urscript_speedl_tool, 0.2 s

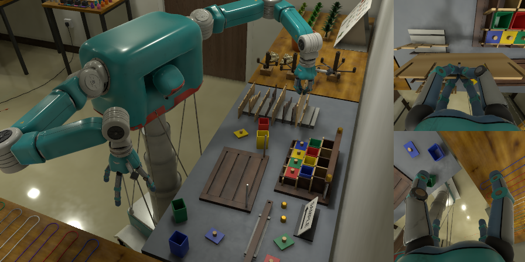R -235 755 718, -2 100 0, -96 -1 28, 126, tips 0 -73 123, 72 0 123, 0 72 123, -72 0 123. L 387 816 1250, 1 100 1, 37 1 -93, 4, tips 0 8 121, 9 0 122, 0 -9 122, -9 0 122. Base. Camera 1045, -3 62 78, 100 5 0

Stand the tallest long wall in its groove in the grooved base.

speedl(in_tool([0.000, 0.000, 0.000, 0.00, 0.00, 0.00]), a=5) # right
rq_move(0) # right
set_thumb([0.000, 0.000, 0.000]) # right
set_index([0.000, 0.000, 0.000]) # right
set_middle([0.000, 0.000, 0.000]) # right
set_ring([0.000, 0.000, 0.000]) # right
speedl(in_tool([-0.237, 0.116, -0.029, 0.04, -0.01, -0.04]), a=5) # left
rq_move(255) # left
set_thumb([0.000, 0.000, 0.000]) # left
set_index([0.000, 0.000, 0.000]) # left
set_middle([0.000, 0.000, 0.000]) # left
set_ring([0.000, 0.000, 0.000]) # left
set_base([0.000, 0.000, 0.00])
